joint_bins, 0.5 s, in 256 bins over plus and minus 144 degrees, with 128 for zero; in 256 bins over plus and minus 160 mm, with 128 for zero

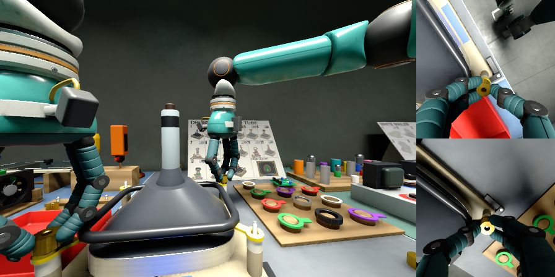R joints 120 55 -83 100 99 -84 118, 507 -85 100, 0 0 -100, 69 -73 0, 10, tips 0 -14 145, 12 13 146, -12 13 147. L joints 121 70 -82 141 -82 80 -117, 336 135 100, 0 0 -100, -83 55 0, 9, tips 0 13 145, 12 -13 146, -12 -12 146. Torso joints 366. Base. Head -7 2. Camera 183 -11 197, 99 -12 -4, -12 -99 0

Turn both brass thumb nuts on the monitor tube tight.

128 128 127 128 128 128 154 27 128 116 132 128 137 131 128 137 131 127 128 129 128 128 128 102 26 128 143 135 128 116 132 128 116 132 129 128 128 128 128 128
